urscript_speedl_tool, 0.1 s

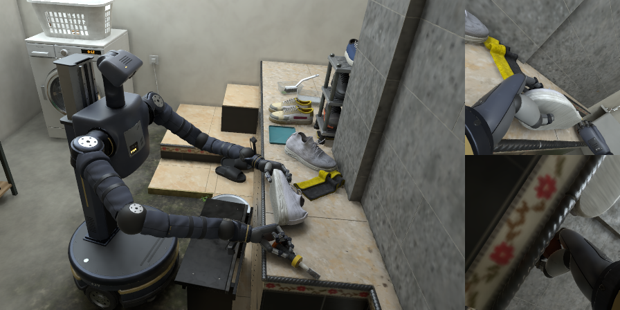R 235 864 797, 70 9 -71, 71 1 70, 10, tips 16 33 123, 25 64 126, 6 52 123, -10 43 56, -22 42 51. L 240 822 1152, 11 9 -99, -99 4 -10, 53, tips 16 -12 124, 22 -78 125, 4 -82 125, -12 -78 121, -27 -77 109. Base. Camera 1564, 3 53 85, 100 -6 0

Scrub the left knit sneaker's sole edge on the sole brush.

speedl(in_tool([0.013, 0.009, -0.006, 0.02, 0.00, 0.08]), a=5) # right
rq_move(254) # right
set_thumb([0.001, -0.102, 0.021]) # right
set_index([0.018, 0.091, 0.020]) # right
set_middle([-0.010, 0.008, -0.002]) # right
set_ring([0.000, 0.000, 0.000]) # right
set_little([0.000, 0.000, 0.000]) # right
speedl(in_tool([0.000, 0.000, 0.000, 0.00, 0.00, 0.00]), a=5) # left
rq_move(152) # left
set_thumb([0.000, 0.000, 0.000]) # left
set_index([0.000, 0.000, 0.000]) # left
set_middle([0.000, 0.000, 0.000]) # left
set_ring([0.000, 0.000, 0.000]) # left
set_little([0.000, 0.000, 0.000]) # left
set_base([0.000, 0.000, 0.00])
